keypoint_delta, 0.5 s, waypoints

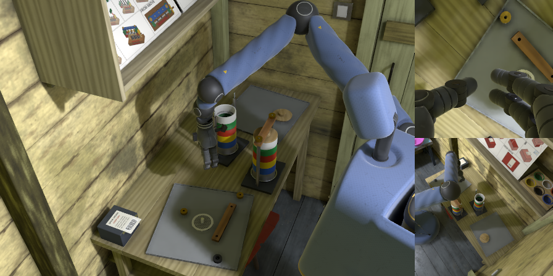R -62 1220 1290, 0 100 0, 30 0 -95, 16, tips 0 -20 176, 15 18 178, -15 18 178. Base. Camera 1432, -3 65 76, 100 5 0

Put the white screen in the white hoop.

R464639359497500502500499493t500500501i500501500m500501500 B500500500
